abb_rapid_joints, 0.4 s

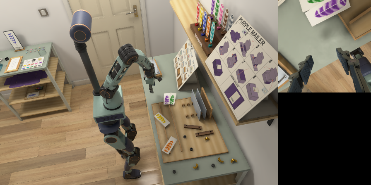R joints 30 28 57 138 -41 22 -98, 346 165 118, 7 20 -98, -37 -90 -21, 63. Torso joints 426. Base. Camera 222 -1045 1399, 0 68 -73, 98 -14 -12
MoveAbsJ [30.3,28.3,56.8,138.1,-41.1,22.2,-98.4], vmax, fine, tool0;
g_MoveTo 62.8;
Set_torso [426.0];
Set_base [0.0,0.0,0.0];

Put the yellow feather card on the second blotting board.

MoveAbsJ [38.4,26.5,50.3,140.1,-28.8,20.1,-82.9], vmax, fine, tool0;
